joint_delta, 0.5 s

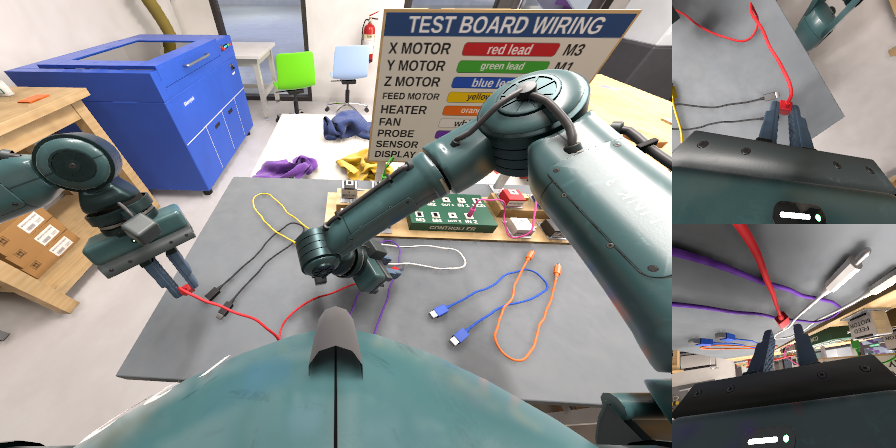R joints 100 -1 -126 105 83 -101 -8, 383 -117 36, 28 -70 -66, 92 39 -1, 28. L joints 72 74 -68 128 108 -94 -86, 294 249 123, -25 -22 -94, -64 77 -1, 15. Torso joints 419. Base. Head 0 47. Camera 109 0 467, 68 0 -73, 0 -100 0

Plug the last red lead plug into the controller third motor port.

R487496483492482519501472 L502499502499503497501485 T498 B500500500 E501500
